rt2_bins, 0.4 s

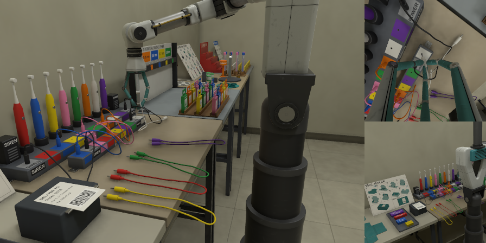R 551 -391 88, 0 0 -100, -100 1 0, 8, tips 0 -12 198, 9 5 199, -8 5 199. Base. Camera 45 644 391, 28 -91 -31, -96 -29 -1

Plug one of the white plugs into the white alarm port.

0 128 128 119 128 127 129 255 128 127 128 130 129 129 125 130 129 128 128 128
